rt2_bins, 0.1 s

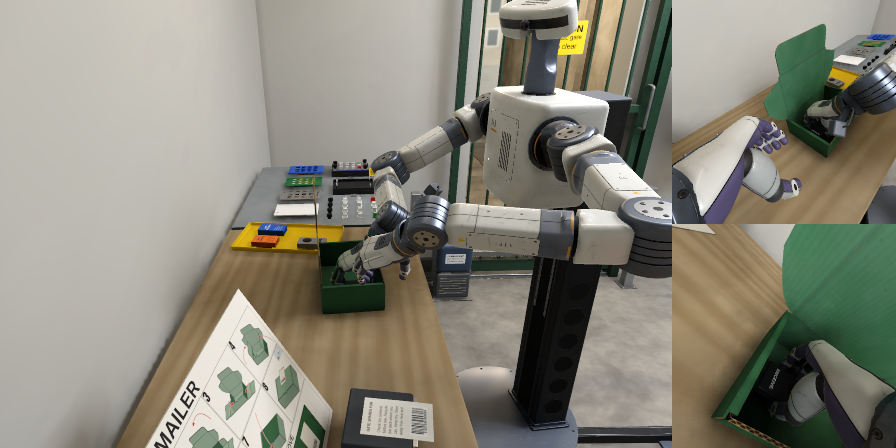R 533 110 870, 0 0 -100, 100 -2 0, 44, tips 15 15 124, 21 74 125, 4 74 125, -13 74 121, -27 70 109. L 486 291 1033, -20 -37 -91, -87 49 -1, 54, tips 15 -12 124, 21 -82 126, 4 -82 126, -13 -82 121, -28 -84 109. Base. Camera 660 1113 1528, -8 -91 -42, -99 10 -3

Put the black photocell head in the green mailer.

0 128 128 130 128 128 128 128 128 126 128 128 130 128 128 130 128 128 130 128 128 130 128 128 128 128 128 128 128 110 128 128 128 128 128 128 128 128 128 128 128 128 128 128 128 128 128 128
